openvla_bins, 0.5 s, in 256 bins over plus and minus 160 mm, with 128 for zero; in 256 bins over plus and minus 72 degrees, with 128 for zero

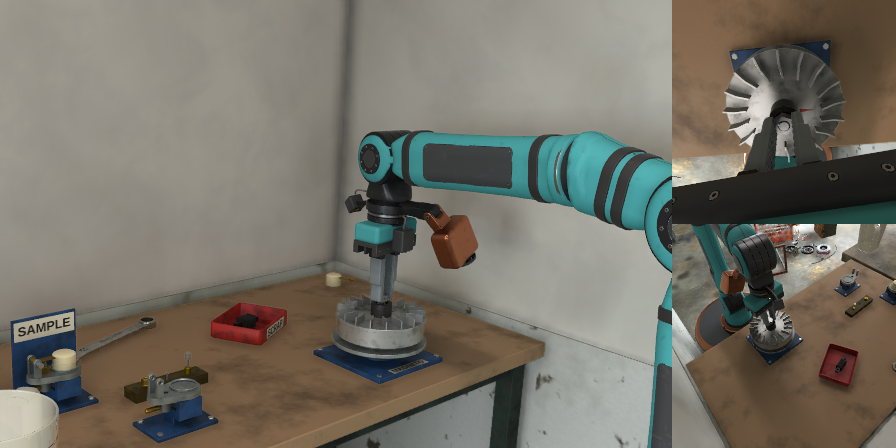R 76 111 1465, -5 97 23, 63 -15 77, 18. Camera 559, 5 -97 -23

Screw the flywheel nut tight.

128 128 128 128 128 128 68
